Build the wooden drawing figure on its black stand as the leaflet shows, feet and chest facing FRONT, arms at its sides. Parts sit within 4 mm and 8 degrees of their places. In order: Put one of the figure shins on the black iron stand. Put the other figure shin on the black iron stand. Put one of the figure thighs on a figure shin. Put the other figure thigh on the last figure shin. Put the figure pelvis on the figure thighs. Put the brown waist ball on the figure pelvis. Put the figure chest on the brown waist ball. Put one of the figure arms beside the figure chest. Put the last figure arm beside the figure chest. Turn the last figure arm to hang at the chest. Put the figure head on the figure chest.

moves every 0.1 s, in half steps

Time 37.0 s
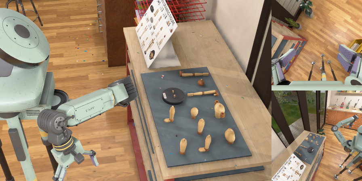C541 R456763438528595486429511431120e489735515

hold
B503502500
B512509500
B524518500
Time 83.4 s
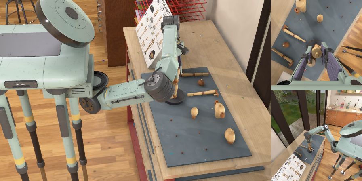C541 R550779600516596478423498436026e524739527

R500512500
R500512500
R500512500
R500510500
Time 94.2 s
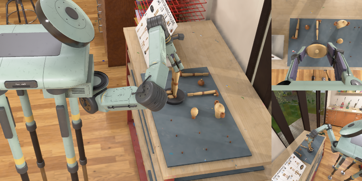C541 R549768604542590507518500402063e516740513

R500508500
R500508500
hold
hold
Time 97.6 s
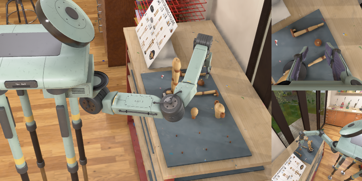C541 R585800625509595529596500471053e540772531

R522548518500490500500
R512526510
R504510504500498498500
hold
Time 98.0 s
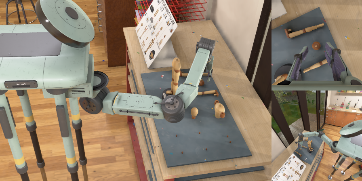C541 R587805627508595530597500474053e541776534

R500498500
hold
hold
R500510504
R500524510
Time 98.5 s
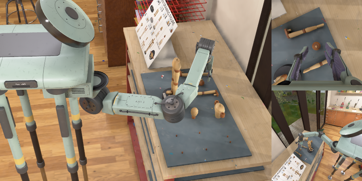C541 R587806627508595530597500474053e541776534

R500542514e506530508
R502552516e506534508
R502546514
R504532510
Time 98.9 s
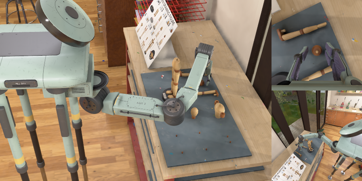C541 R588815630508595530597500474053e542782535

R502514506
hold
hold
R500500498500500500467
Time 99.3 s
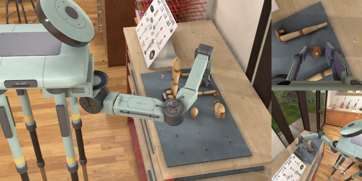C541 R588816631508595530597500474053e542782536

hold
hold
hold
hold
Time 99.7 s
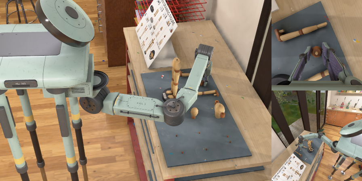C541 R588816631508595530597500474032e542783536

hold
hold
hold
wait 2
R500488500
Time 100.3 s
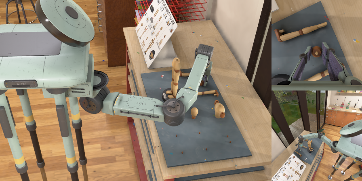C541 R588816631508595530597500474031e542783536

R500472500
R496446498500504500500
R488426492500506500500
R476410484500510500500
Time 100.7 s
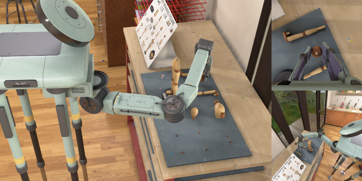C541 R587807630509595529596500472031e542777536

R464398475500514500500
R454396469500516502500
R449400467500514502500
R449404467500516502500
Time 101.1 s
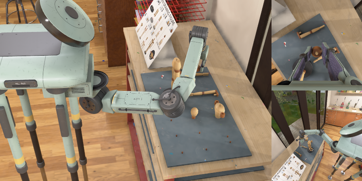C541 R578785624512595529592500462031e538765531

R447404465500516502500
R445404463498518502500
R443406461498518502500e472450484
R439406459500518500500
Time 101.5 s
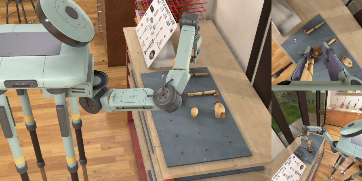C541 R567765616515595526587500450031e532754527

R439414457500518500500
R441428459498516502500
R445446461498516502500
R459476467500514502500
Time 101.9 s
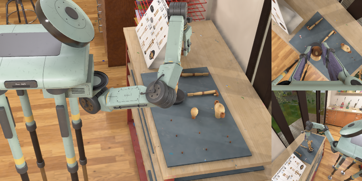C541 R554750608519595524580499440031e525744522

R470502476500510502500
R486520486500506502500
R496524496
R500516500
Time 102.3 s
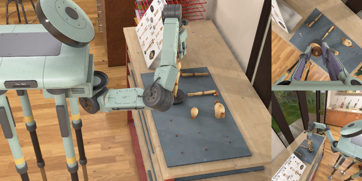C541 R550752604519595523577500436031e523745517

hold
R500500500
hold
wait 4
R498502502500500498500
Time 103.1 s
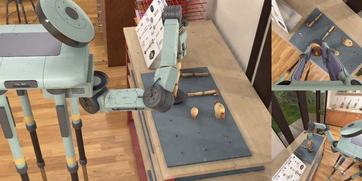C541 R550753604519595523577500436031e523746517

R498504502
R500508500
R500510500
R500512500
